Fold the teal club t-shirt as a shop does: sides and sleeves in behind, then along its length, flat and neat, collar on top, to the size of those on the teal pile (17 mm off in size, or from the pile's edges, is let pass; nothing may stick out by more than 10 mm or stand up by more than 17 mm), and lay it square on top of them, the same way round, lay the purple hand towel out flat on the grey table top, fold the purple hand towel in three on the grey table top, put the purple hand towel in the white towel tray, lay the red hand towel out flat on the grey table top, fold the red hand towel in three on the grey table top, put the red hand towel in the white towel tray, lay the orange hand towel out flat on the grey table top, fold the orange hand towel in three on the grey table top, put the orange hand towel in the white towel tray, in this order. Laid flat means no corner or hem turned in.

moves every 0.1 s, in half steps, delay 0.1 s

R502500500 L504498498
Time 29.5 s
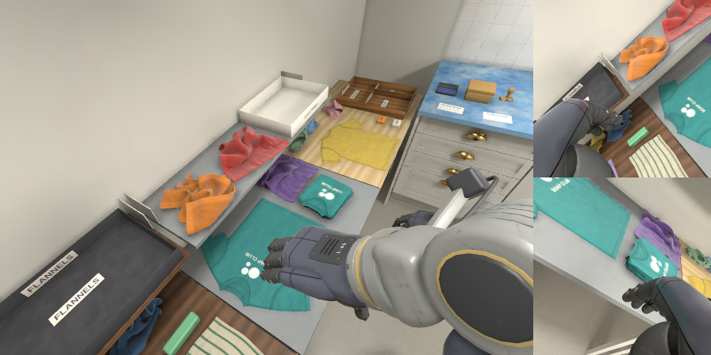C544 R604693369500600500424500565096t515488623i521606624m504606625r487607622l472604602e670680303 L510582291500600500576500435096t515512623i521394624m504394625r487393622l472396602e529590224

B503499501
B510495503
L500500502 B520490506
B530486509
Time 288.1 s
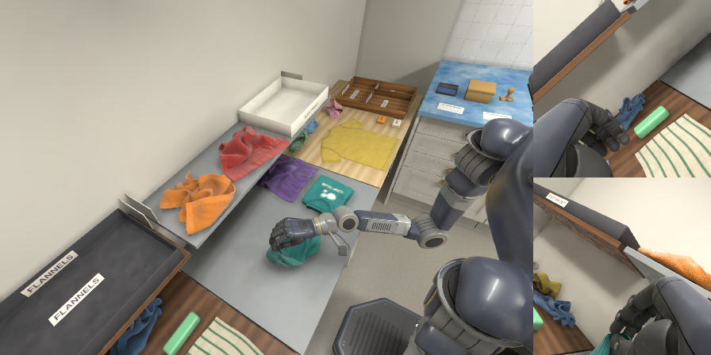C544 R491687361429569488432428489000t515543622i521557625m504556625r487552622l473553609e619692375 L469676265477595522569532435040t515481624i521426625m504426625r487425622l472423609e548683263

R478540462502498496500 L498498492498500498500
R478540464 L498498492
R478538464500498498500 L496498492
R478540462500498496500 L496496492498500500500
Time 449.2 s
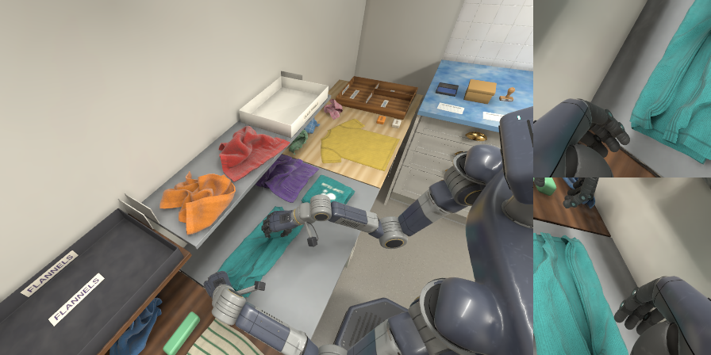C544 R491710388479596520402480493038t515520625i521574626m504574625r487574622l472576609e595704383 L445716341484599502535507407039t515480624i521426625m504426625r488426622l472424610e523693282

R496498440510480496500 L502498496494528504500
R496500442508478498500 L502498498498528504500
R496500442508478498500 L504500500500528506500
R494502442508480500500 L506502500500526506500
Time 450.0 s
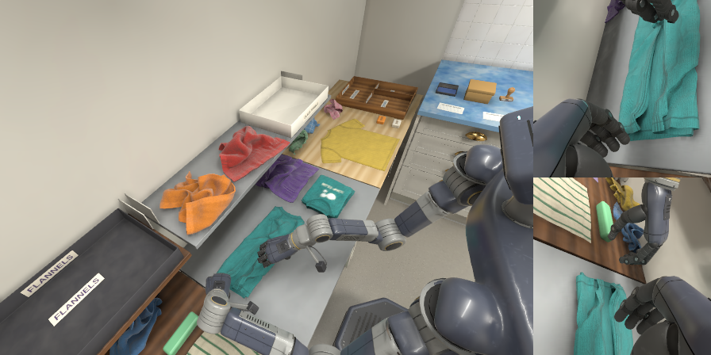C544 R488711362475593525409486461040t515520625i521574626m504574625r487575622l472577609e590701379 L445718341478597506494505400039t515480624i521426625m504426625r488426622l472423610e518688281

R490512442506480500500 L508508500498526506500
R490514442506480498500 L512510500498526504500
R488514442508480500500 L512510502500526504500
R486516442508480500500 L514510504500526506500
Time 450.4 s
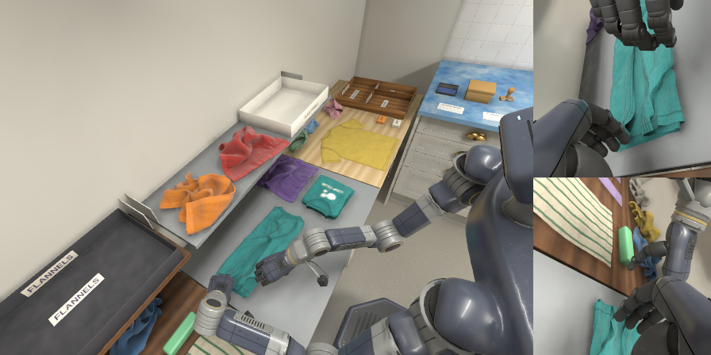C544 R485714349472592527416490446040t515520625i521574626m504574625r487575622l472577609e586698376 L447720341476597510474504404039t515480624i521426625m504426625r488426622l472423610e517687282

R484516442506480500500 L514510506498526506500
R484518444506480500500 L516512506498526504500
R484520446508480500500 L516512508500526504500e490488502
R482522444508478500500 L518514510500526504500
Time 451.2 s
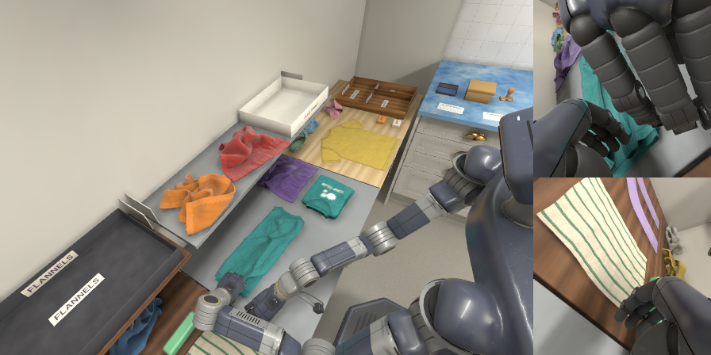C544 R477722327466590527433497426040t515520625i521574626m504574625r487575622l472577609e578690370 L452725344475595518442500419039t515480624i521426625m504426625r488426622l472423610e515685284

hold
R504500502
hold
hold
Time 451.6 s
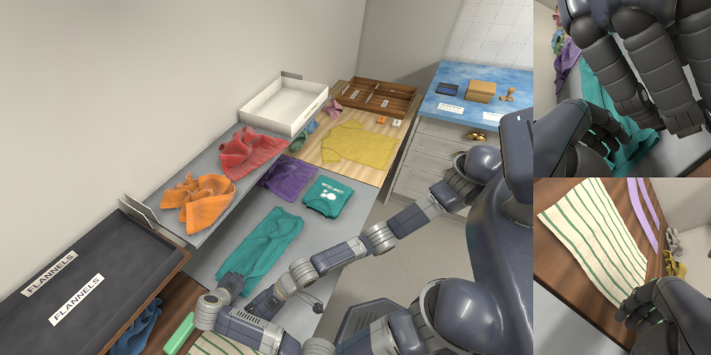C544 R477722327466590527434497425040t515520625i521574626m504574625r487575622l472577609e578690370 L452725344475595518442500418039t515480624i521426625m504426625r488426622l472423610e515685284

hold
hold
B503499500
R504500500 B513495500
B526490500
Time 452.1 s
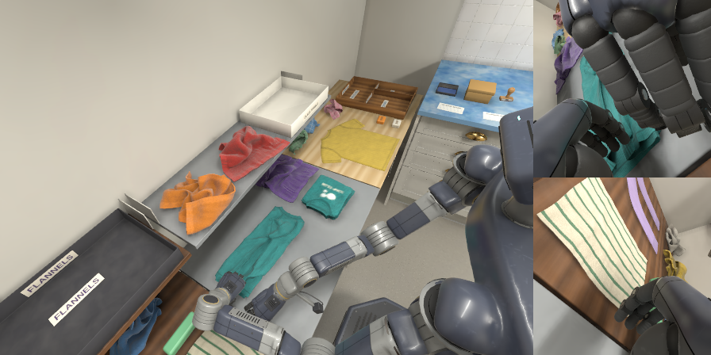C544 R476722328465590527434497425040t515520625i521574626m504574625r487575622l472577609e576690372 L451725345474595519442501418039t515480624i521426625m504426625r488426622l472423610e513685286

B537487500
B542485500
B541485500
B533488500
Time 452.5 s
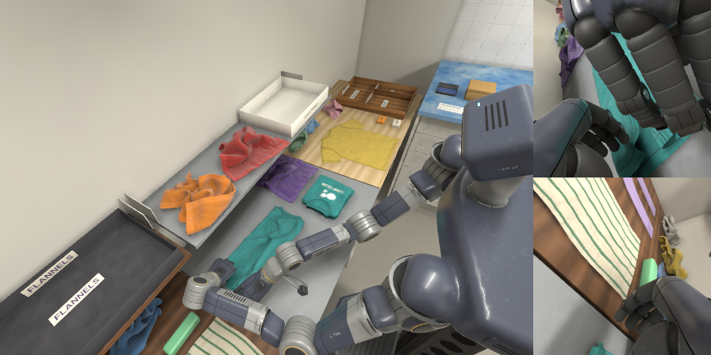C544 R464723345466590527434497425040t515520625i521574626m504574625r487575622l472577609e566690386 L439726362475595518442500418039t515480624i521426625m504426625r488426622l472423610e502685301

B521492500
R510494492
hold
hold
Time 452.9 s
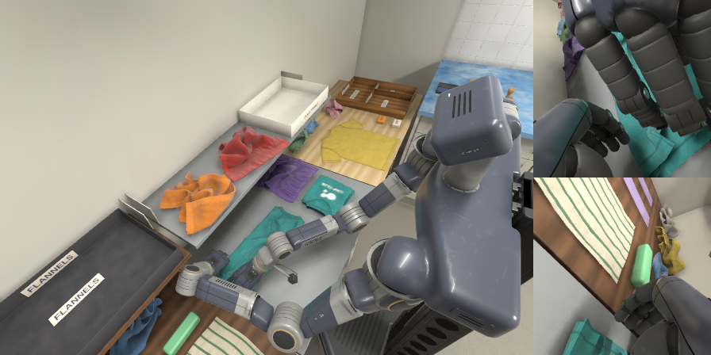C544 R462722349465590527434497425040t515520625i521574626m504574625r487575622l472577609e563691391 L436725365475595518442500418039t515480624i521426625m504426625r488426622l472423610e500685305

hold
hold
hold
L502498500
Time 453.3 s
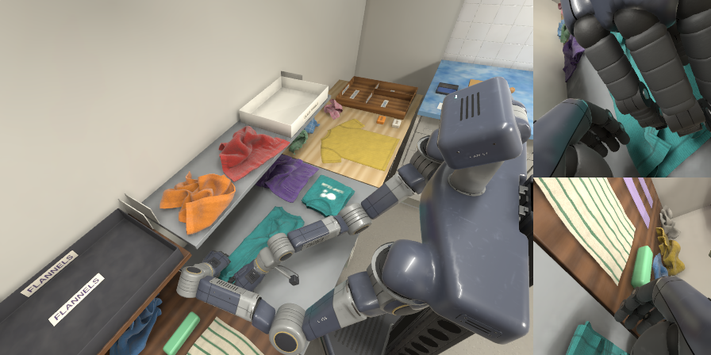C544 R461723349466590527434497425040t515520625i521574626m504574625r487575622l472577609e562690391 L436726366475595518442500418039t515480624i521426625m504426625r488426622l472423610e499685305

hold
hold
hold
R500520500498500498500 L502516500498500498500
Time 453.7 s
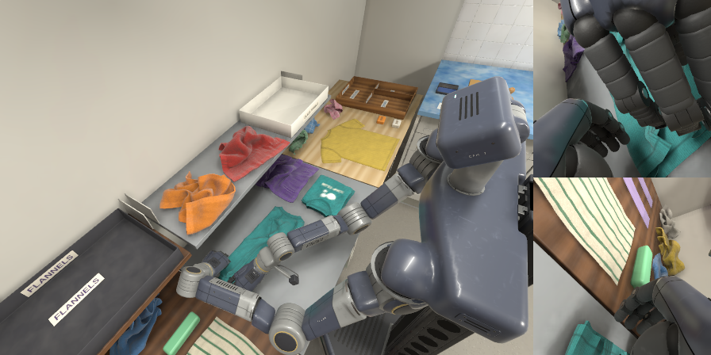C544 R461723348466590527434497425040t515520625i521574626m504574625r487575622l472577609e562690391 L436726365475595518442500418039t515480624i521426625m504426625r488426622l472423610e499685305

R500542500496500494500 L502532498494500494500
R500548500496500494500 L502536498494500492500
R498542498496500494500 L502532498494500492500
R500532498496498494500 L502524498494500494500
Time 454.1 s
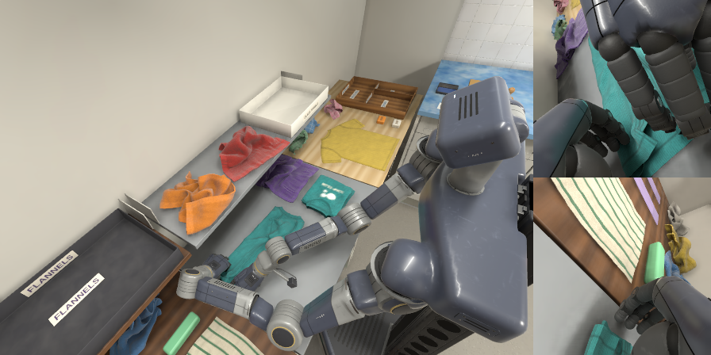C544 R461732348470592524434498425040t515520625i521574626m504574625r487575622l472577609e562690390 L436733364480597515442500418039t515480624i521426625m504426625r488426622l472423610e498683308

R502520500496498496500 L502514498494500494500
R502508502496500498500
hold
hold
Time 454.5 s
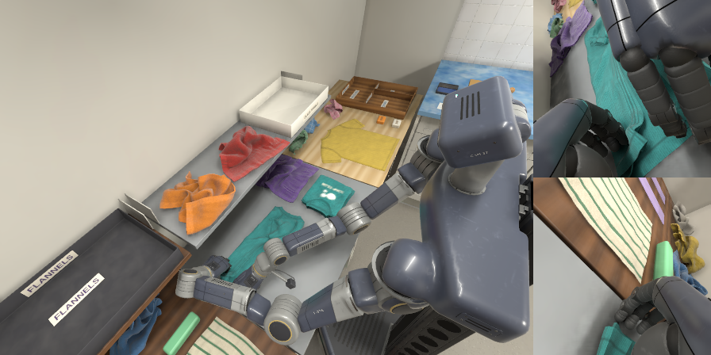C544 R461734348472593522434498425040t514519624i521574626m504574625r487575622l472577609e561689390 L436734364483598513442500418039t515480624i520426625m504426625r488426622l472423610e496681310

R502506502t501501500i500499500m500499500r500496500l500497500 Lr500502500l500503500
Rt502506499i500497499m500498499r500493500l500494500 Lt501495500i500502500m500502500r500506500l500506500
Rt501504500i500496500m500496500r500497500l500498500 Lt500497500i501503500m500504500r500503500l500501500
Rt502504500i500498500m500499500r500497500l500496500 Lt501497500i501502500m500501500r500504500l500503500
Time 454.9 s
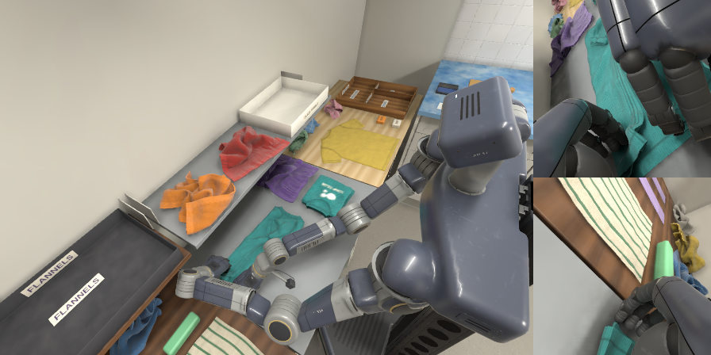C544 R461734348472593522434498425035t513521624i521572625m504572625r487570622l472572610e561689390 L436734364483598513442501418035t515477624i520427625m504428625r488430622l472427610e496681310

Rt502510499i500496500m500498500r500498500 Lt501491498i500506499m500503499r500503500l500503500
Rt503517496i500491498m500496499r500496500l501496500 Lt501484496i500509498m500504498
Rt503518496i500490498m500495499l501497500 Lt501484496i500510499m500505499r500502500l500503500
Rt503513497i500492498m500494499r500497500l500496500 Lt501489497i500507499m500504499r500502500l501503500
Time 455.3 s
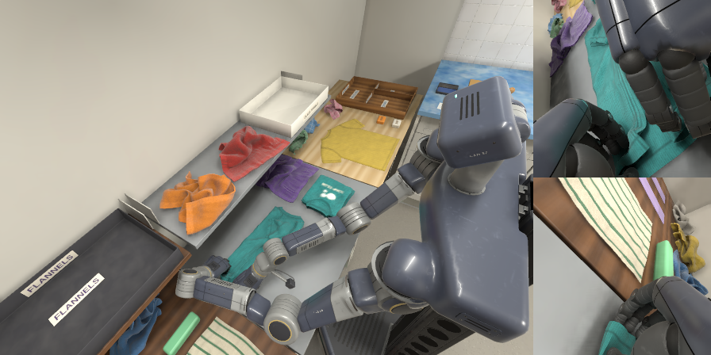C544 R461735348472593522434498425015t515536621i521564624m504568624r487567622l473569610e561689390 L436734364483598513442501418015t516463621i520434623m504432624r488433622l472431610e496681310

Rt501505499r500496500l500496500 Li500505500m500504500r500503500l501503500
Rt501504499i500496499m500496499r500496500l500496500 Lt500496500i500504500m500504500r500504500l500504500
Rt500501500i500497500m500498500r500497500 Lt500498500
Rt501505499i500496500m500497500r500498500l500498500 Lt500496500i500504500m500503500r500503500l500503500
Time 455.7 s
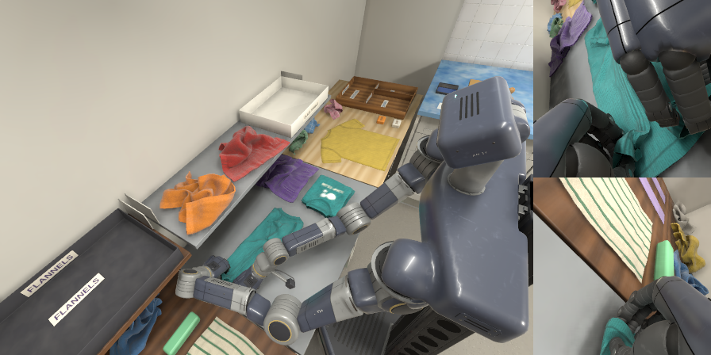C544 R461735348472593522434498425007t516540621i521560623m504563624r487562622l473564610e561689390 L436734364483598512442500418005t517458620i520439624m504437624r488437622l472435610e496681310

Ri500496500r500498500l500498500 Lt500497500m500503500r500503500l500503499
Rt501506498i500495499m500497499r500497500l500498500 Lt500496499i500505499m500503500r500503500l500503500
Rt501506499i500494499m500497500r500497500l500497500 Lt500496499m500503500r500503500l500503500
Rt501506498 Lt500494498i500506499m500503500r500503500l500503500
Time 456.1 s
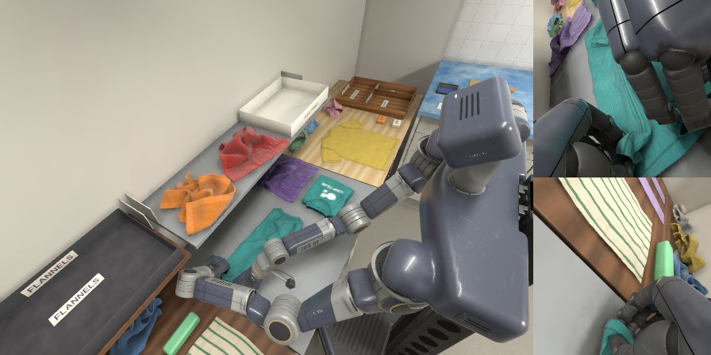C544 R461735348471593522434497425003t516542621i521559624m504561624r487559622l472561610e561689390 L436734364483598512442500419002t517457621i520440624m504440624r488440622l472438609e496681310

R504504502t501507498m500497500r500498500l500498500 Lm500503499
Rt501508497i499493498m500496499r500498500l500498500 Lt500493497i500507498m500503499r500502500l500502500
Rr500498500l500498500 Lt500492497m500503499r500502500l500502500
Rt501509497r500498500
Ri500493498l500498500
Rm500497499 Li500507498m500503499
Rr500499500
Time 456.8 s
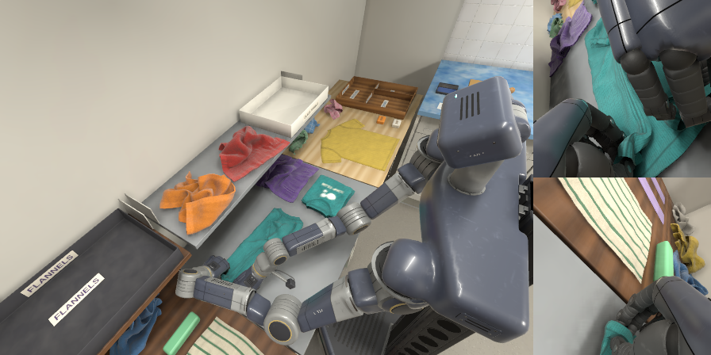C544 R461735348471593522434497425001t515542622i521558625m504558624r487555622l472557610e561689390 L436734364483598512442500419000t516457621i520441624m504442624r488444622l472442609e496681310

Ri500492498m501496499 Lr500501500
Rt502510497 Li500508498
Rr500499499l500499500
Ri499492497m500496499r500498500 Lt500491497l500501500
Rt501511496i499491497m500495499r500498500l500499500 L502506498m500503499
Rl500499500
Rm500495498 Li500509498m500504499r500501500
Rt502512496l500499500 Ll501501500
Ri500490497r500499500 Lt500490496i500509497
Rt502512495 Li500509497m500504499r500501500l500501500
Rm500495498l500499500 Ll500501500
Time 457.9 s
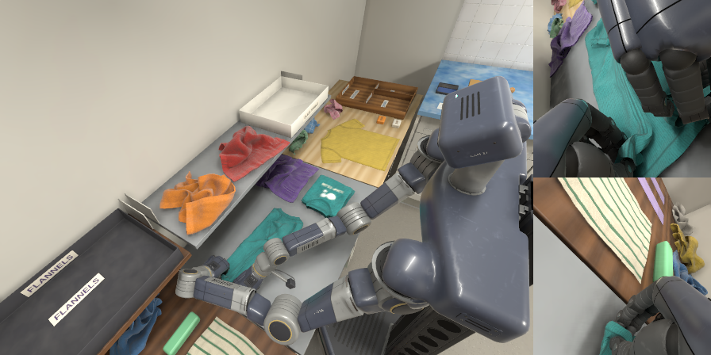C544 R461734348471593522434497425000t515542622i521557625m504557625r487552622l472554610e561689390 L436734364483598513442500419000t516457622i520442625m504443625r488446622l472445609e496681310

Rt502513495
R504504504502500502500 L504504500500500502500t501489496
R510494510504500510500r500499500 L508494506504502506500m501504498r500501500
R516482514504502518500m501495498 L514482510508502512500i500509497
R518472514504502522500i499489496 L518472514510502514500t500488496l500501500
R518468512504500524500l501499500 L520468514510502514500
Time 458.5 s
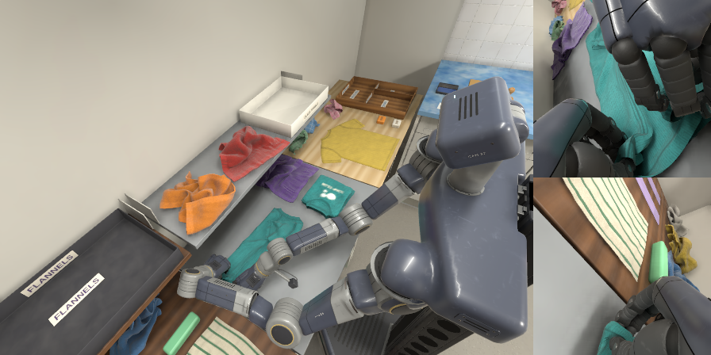C544 R462732350463590524434493425000t516542623i521557626m504557625r487551622l472554610e567695393 L438732366478596517441500419000t517457622i521442625m504443625r488447622l473445609e500686306

R518470512504500524500t501510496i500491497 L518470514510502514500t500488495
R516472514502502522500t501508497i500492497m500496498 L516472514510502514500i500511496m500505498r500501500
R514474514502502522500t500503499i500494498m500498499 L514472514510502514500
R514478512504502520500 L514476512510502512500
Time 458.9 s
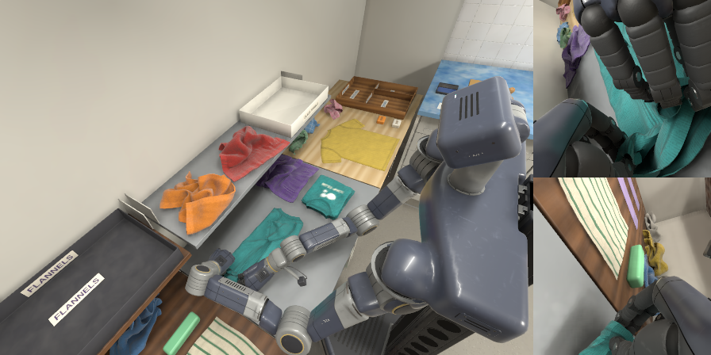C544 R465725352448581526436483425000t516542623i521557625m504557625r487551622l473553610e575702396 L441725370468591524440500420000t517457622i521441625m504443625r488448622l472446609e505691304

R510486506502500512500 L510486506
hold
hold
hold
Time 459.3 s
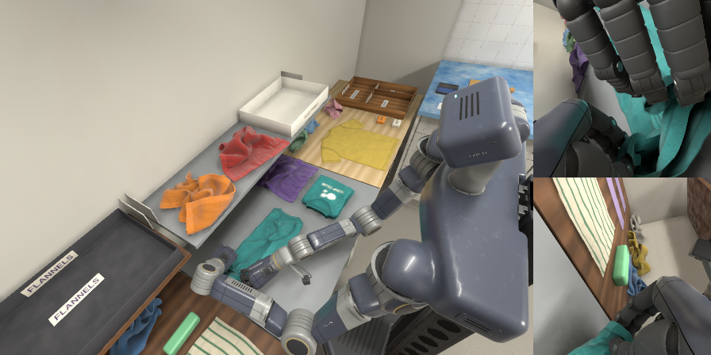C544 R466723354442577527437479425001t515541623i521557625m504556625r487551622l473553610e578703396 L442723371464589528439500420000t517457622i522441625m504443625r488448622l472446609e506692303

hold
hold
R514486512500502504500 L514486514500502506500
R524476526500502510500 L524474526502502510500
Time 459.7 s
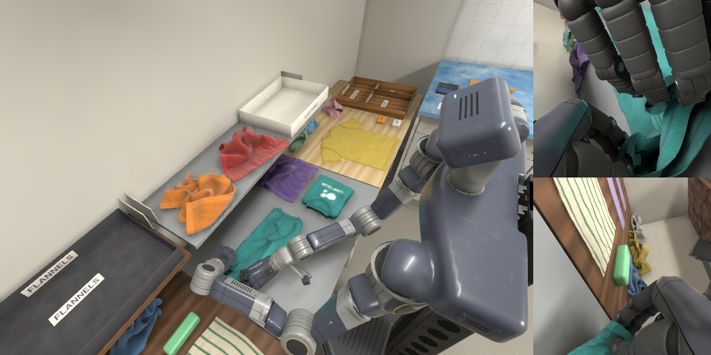C544 R466722354442576527437478426001t515541623i521557625m504556625r487551622l473553610e579704397 L442722372463589528439499421000t517457622i522441625m504443625r488448622l472446609e507693304

R528472532500502512500 L530472532502502510500
R528474532500502510500 L530474532502502508500
R528478530500500510500 L530476532502502508500e506506500
R530482532500500510500 L530480532502502510500
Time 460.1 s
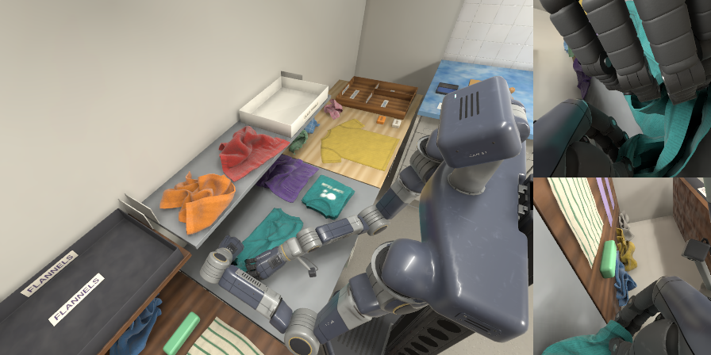C544 R472716362436571528438473426001t515541623i521557625m504556625r487551622l473553610e587708400 L448716379457585530438496422000t517457622i522441625m504443625r488448622l472446609e509695304

R530484532500502510500 L530482532502502510500
R532486534500502512500 L534486534502502508500
R532490536500502512500 L534490536502502510500
R532496536498502510500 L534494538500502510500
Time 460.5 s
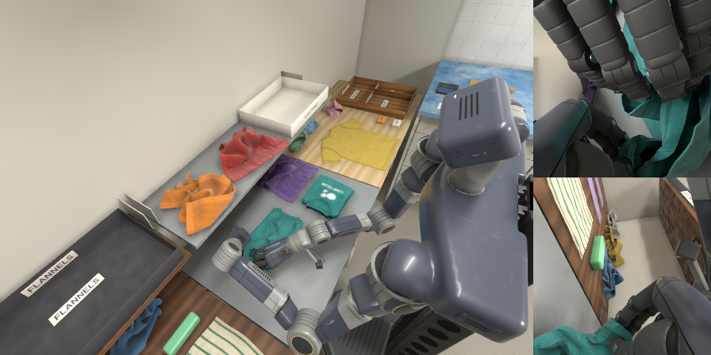C544 R478713369430566528440467427001t515541623i521557625m504556625r487551622l473553610e597711402 L454713387452582531437493422000t517457622i522441625m504443625r488448622l472446609e512698306

R532498538 L534498538496502506500
R534500540496500502500 L534500540494500506500
R536502542494498502500 L536502544492500506500
R538504544494498500500 L540502544492500504500
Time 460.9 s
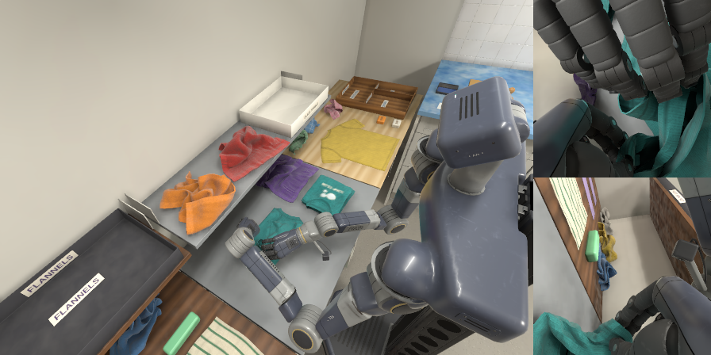C544 R486714379428565525441463428001t515541623i521557625m504556625r487551622l473553610e607713403 L462714397448581527437485423000t517457622i522441625m504443625r488448622l472446609e512698309

R538504546494498500500 L540502546492500504500
R538506546494500500500 L540504546492500504500
R538506546494500500500 L540506544492500506500
R538508544496498500500 L538506542494500506500
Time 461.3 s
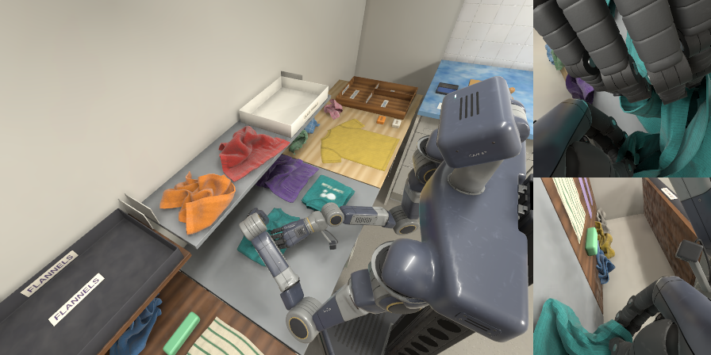C544 R493715388428566522442460429001t515541623i521557625m504556625r487551622l473553610e617714401 L470715405445581523438479424000t517457622i522442625m504443625r488448622l472446609e511698315

R534508540496498500500 L536506542494500504500
R532508538494498500500 L534508540492500504500
R530508536494498498500 L532508536492500502500
R528508534494498498500 L530508534492498500500e488484528
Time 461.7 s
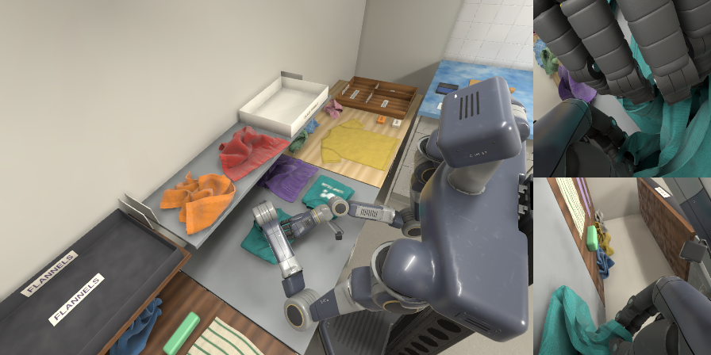C544 R500717396428567518443457430001t515541623i521557625m504556625r487551622l473553610e624713398 L477717414443580518439474426000t517457622i522442625m504443625r488448622l472446609e510696321

R528508532496498498500 L528508532492498500500
R526510532496498496500 L526510530494498498500
R526512530494496496500 L526512530494498498500
R524514530494496496500 L526514530492498500500
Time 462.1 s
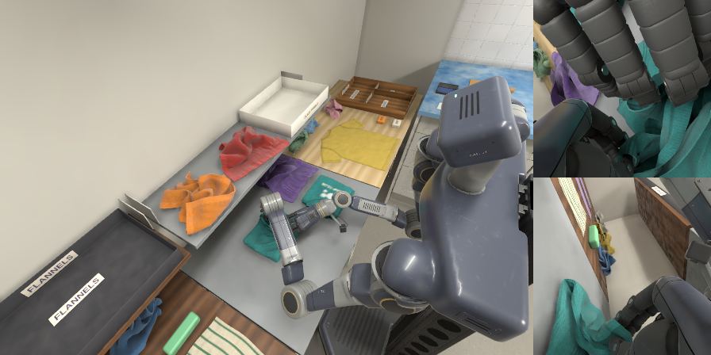C544 R506719403429569514443456431001t515541623i521557625m504556625r487551622l473553610e627713396 L482719421444582512440470426000t517457622i522442625m504443625r488448622l472446609e509693327

R524514528494498496500 L526514530492500500500
R524516528494498496500 L524512528492498500500
R522516526496496496500 L524514526494498498500
R520516524496496496500 L522516524494498498500
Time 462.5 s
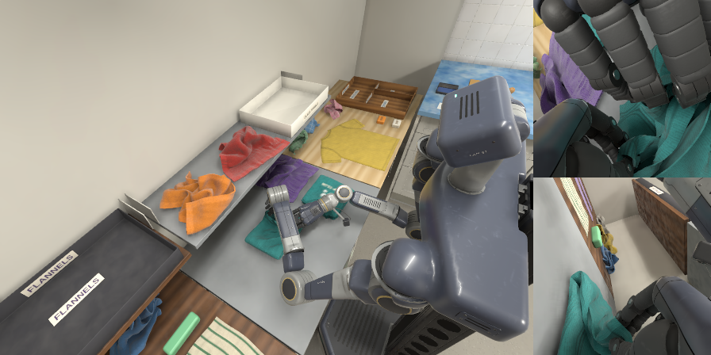C544 R511723409431571509444454431001t515541623i521557625m504556625r487551622l473553610e627713394 L487723427444583507441466427000t517457622i522442625m504443625r488448622l472446609e509691335

R518516522494498496500 L520516524492498500500
R516516520494498496500 L518516522494498500500
R512510512 L512508512496500500500
hold
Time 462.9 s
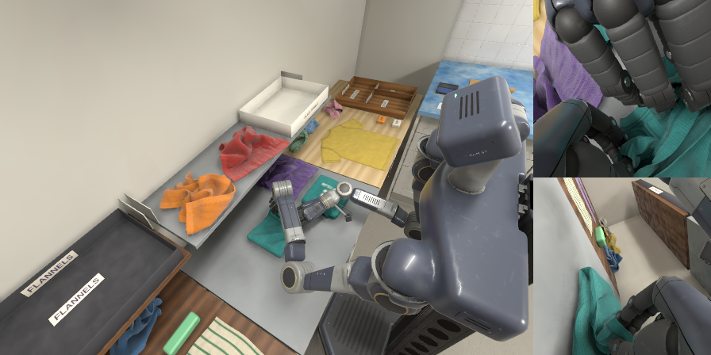C544 R514726414432573505444453432001t515541623i521557625m504556625r487551622l473553610e626713394 L491726432444583502441462428000t517457622i522442625m504443625r488448622l472446609e509689340

hold
hold
hold
hold
R500498498 L500500498
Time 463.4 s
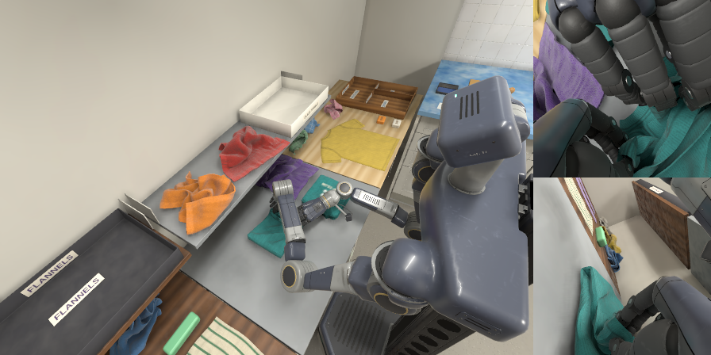C544 R514726414432573505444453432001t515541623i521557625m504556625r487551622l473553610e626713393 L491726432444583502441462429000t517457622i522442625m504443625r488448622l472446609e509689340

R498498498
L500500498
hold
hold
R502500500496500502500 L506500504496500502500
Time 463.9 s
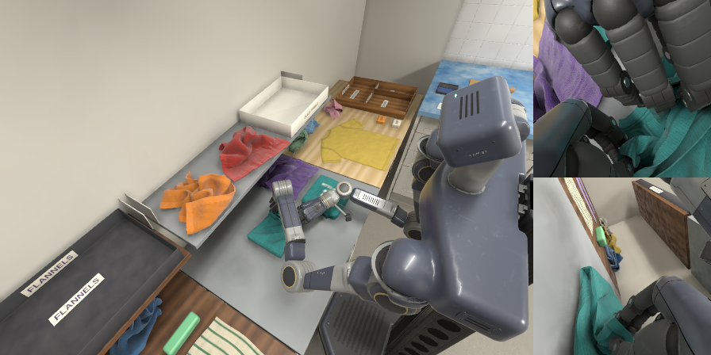C544 R514726413432573505444453432001t515541623i521557625m504556625r487551622l473553610e626713394 L491726432444583502441462429000t517457622i522442625m504443625r488448622l472446609e509689340

R504502502492498504500 L508502508492498504500
R504504502492498506500 L510502510488498506500
R502502502492500506500 L510502510488500508500
R504504502492500504500 L510502510490500508500
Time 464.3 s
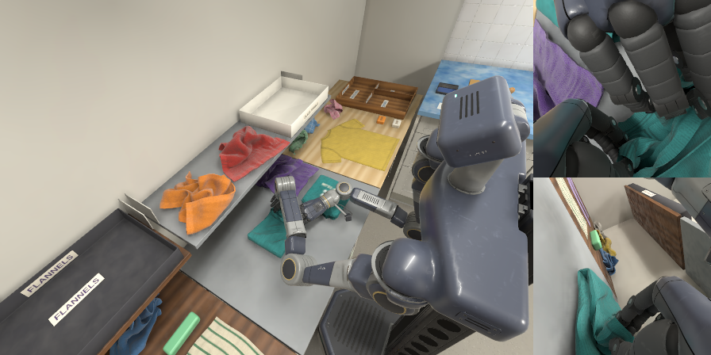C544 R514727414430571500446447434001t515541623i521557625m504556625r487551622l473553610e626713393 L492727434441581495443454431000t517457622i522442625m504443625r488448622l472446609e510686346

R504502502492498504500 L510502510490498506500
R504502502492498504500 L512502510490498506500
R502502502492500504500 L510500508490500506500
L506500504494500504500
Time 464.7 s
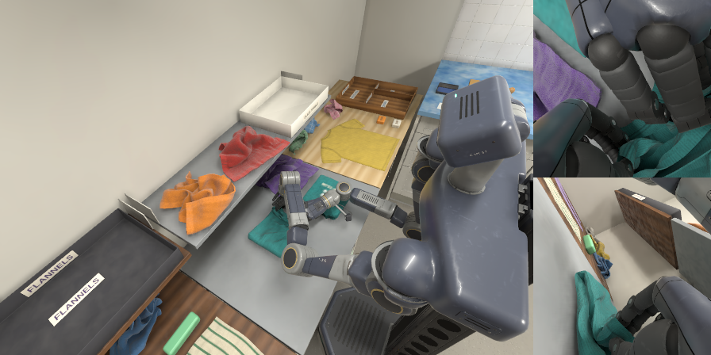C544 R514727414428569495448441437000t515541623i521557625m504556625r487551622l473553610e626713393 L494727436437577488446446435000t517457622i522442625m504443625r488448622l472446609e511682352

hold
R502500498
hold
hold
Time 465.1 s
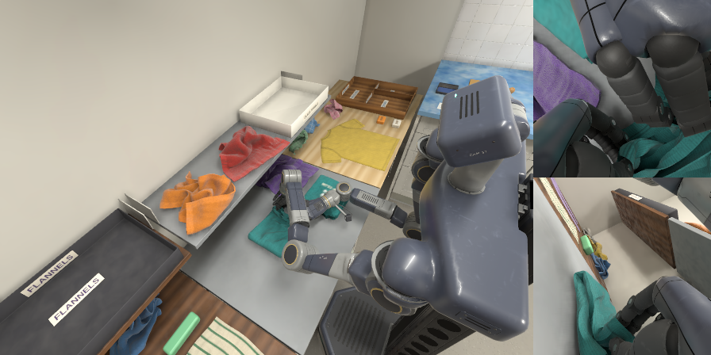C544 R515728415428569495448441438000t515541623i521557625m504556625r487551622l473553610e626713393 L494727436437577487447446435000t517457622i522442625m504443625r488448622l472446609e511682352

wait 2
Rt501502500i500497499m500499500r500502500l499502500 Lt499493498i499508498m500503499r500498500l500499500
R502498500t500495501i500502500m500503500r500507500l500505500 L502498500t498504501i499501500m500498500r500493500l500494500
Rt500492501i500504500m500504500r500508499l498510500 L504498502t498510502i499498500m500496500r500492499l500492500
R504498502t500492501i500505500m499505500r500508500l499509500 L506498502t498511502i500496500m500495500r500492500l499492500
R506500502t500492500i500506500m500506500r500508500l500509500 L506498502t499512501i500493500m500494500r500492500l500492500
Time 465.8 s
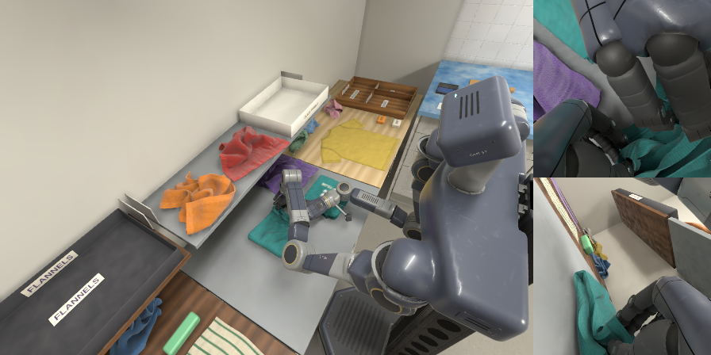C544 R515727415427569495448441438011t515534624i521560625m504560625r487559621l471562610e626713393 L495727437437577488447446435010t515465624i521440625m504440625r488440621l472438609e511682353

R506500504t500495500m500504500 L504498504t500505500i500496500m500497500r500495500l500496500
R508498506500498500500i500503500m500503500r500504500l501504500 L506498506t500503500i500497500m500497500r500496500l501496500
R510498508t500498500i500502500m500502500r500503500 L510500508t500502500i500498500m500498500
R512498512 L514498512l500498500
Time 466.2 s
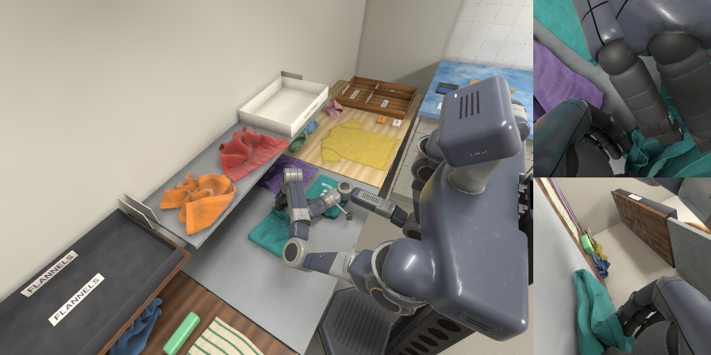C544 R516727416428569495449441438020t515529624i521564625m504565625r487565622l472567610e626713393 L496727438437577487447446435020t515471624i521436625m504436625r488435621l473433609e512681354

R514498516t500498500i500502500m500502500l500502500 L514498514i500498500m500498500r500498500l500498500
R516496518r500501500 L514498516t500501500
R516498516t500498500i500502500r500501500 L516496516t500501500m500498500
R514496516m500501500 L514496512i500499500m500499500l500499500
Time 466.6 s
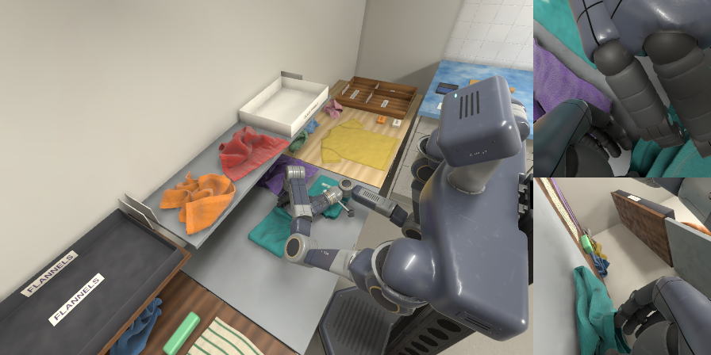C544 R519727420427569495449441438024t515528624i521566625m504567625r487567622l472569610e625713393 L499727442437577487447446435024t515473624i521433625m504433625r488433622l473431609e514679358

R512494514502500498500t500496500i500504500m500504500r500504500l500504500 L512496510502500498500t500504500i500496500m500496500r500496500l500496500
R512490512508500492500 L506492506506500494500
R510486510514500486500t500495500i500505500m500505500r500505500l500505500 L506486504512498488500t500504500i500496500m500496500r500496500l500496500
R506478506518498482500t500496500i500504500m500504500r500504500l500504500 L504478502514498486500t500505500i500496500m500496500r500496500l500496500
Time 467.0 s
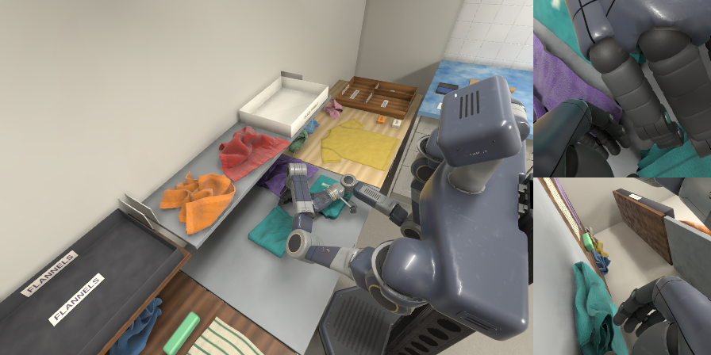C544 R522726424430572497447446435031t515524624i521570625m504570625r487571622l472573610e624713393 L501726444439579490445449434031t515476624i521430625m504430625r488429622l473427609e514679358

R506470504518498482500t500495500i500504500m500505500r500505500l500505500 L502474500514500486500i500496500l500496500
R506466504518498482500t500495500i500504500m500504500r500505500l500505500 L502470500514500484500t500506500i500495500m500495500r500495500l500495500
R506468506516498484500m500503500r500503500 L502470498512498486500
R504480502 L502480498
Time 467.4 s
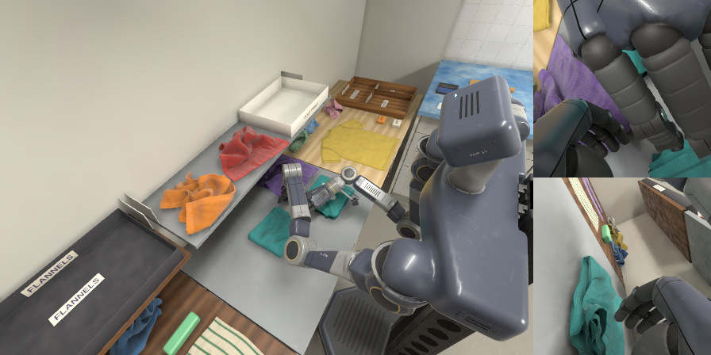C544 R523720426441580507441463428042t515518624i521576625m504576625r487577622l472579610e620714397 L502721445449586498441463428042t515482624i521424626m504425625r488424622l472422609e512681354

R502494498502500498500 L502494498502500498500
R502498498
hold
R498498494502500498500l500499500 L496500494502500498500
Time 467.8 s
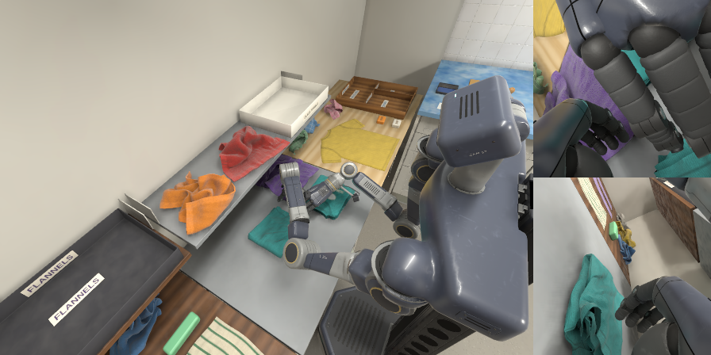C544 R524718426442581509441466427044t515517624i521576625m504577625r487577622l472580610e619714397 L502719445451587500440466427045t515483624i521423626m504423625r488423622l472421609e512681354

R484500478508500492500 L482500478508500490500
R472498462514500486500t501502500i500499500r500499500 L468500464512500482500t500499500i500501500m500501500r500501500e482522452
R470498456516500482500t500501500m500499500 L460498458516498480500
R470498458516500482500t500501500l500499500 L462498460516498480500l500501500
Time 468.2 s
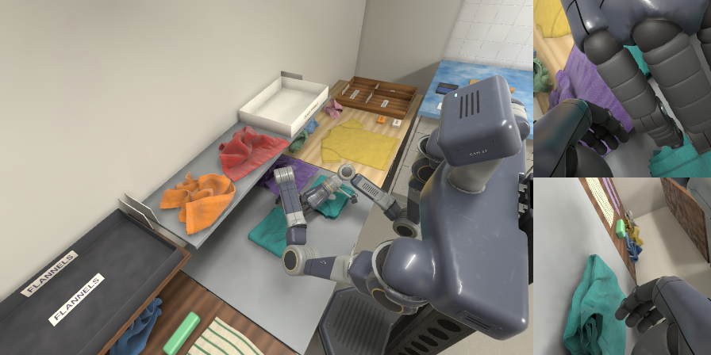C544 R520719421449585514438476425044t515518624i521576625m504577625r487577622l472579610e617714400 L497720441459591505438476425045t515483624i521424626m504423625r488423622l472421609e510686345

R474498464516500482500t500505500i500497500m500498500 L468500466516500480500
R478498470516500482500t500500501i499500500m500500501r500499500 L472502470516500480500
R482498474514498482500t500504500i500498500m500499500 L476502474516500480500
R484498478514498484500t500501500i500499500r500499500l500499500 L482502478516500480500t500498500i500501500
